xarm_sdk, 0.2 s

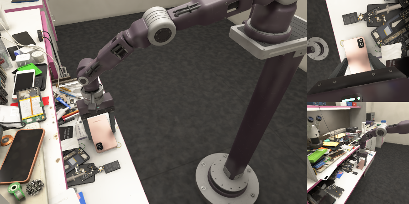R 624 -99 651, 1 11 -99, 100 4 2, 74. Camera 660 467 1310, -28 -67 -69, -93 38 0
arm.set_servo_cartesian([624.4, -99.2, 651.0, 179.0, -6.4, 92.2])
arm.set_gripper_position(572)

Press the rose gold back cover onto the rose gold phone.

arm.set_servo_cartesian([625.5, -99.5, 649.0, 180.1, -6.4, 92.1])
arm.set_gripper_position(463)
